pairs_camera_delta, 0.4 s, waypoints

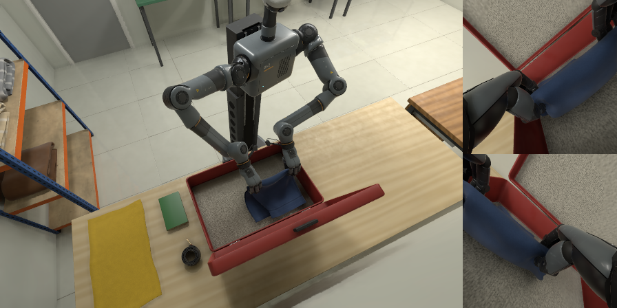R 114 161 1140, 9 60 79, 49 67 -56, 3, tips 18 42 121, 25 62 124, 6 62 125, -13 56 121. L 290 87 1180, 8 61 79, -38 -71 59, 4, tips 18 -41 121, 25 -61 124, 6 -62 124, -13 -57 122. Base. Camera 1172, -4 -53 -85

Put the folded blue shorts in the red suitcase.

R: position x=-8 y=-3 z=+30 rotation rx=-2.0 ry=+1.4 rz=-0.8 grip=-3 thumb thumb_x=+3 thumb_y=+24 thumb_z=-12 index index_x=-1 index_y=-18 index_z=-7 middle middle_x=+0 middle_y=-11 middle_z=-4 ring ring_x=+0 ring_y=+0 ring_z=+0 | L: position x=-7 y=-4 z=+30 rotation rx=-2.0 ry=+0.7 rz=-0.4 grip=-4 thumb thumb_x=+3 thumb_y=-24 thumb_z=-12 index index_x=-2 index_y=+18 index_z=-7 middle middle_x=+0 middle_y=+10 middle_z=-4 ring ring_x=+0 ring_y=+1 ring_z=+0
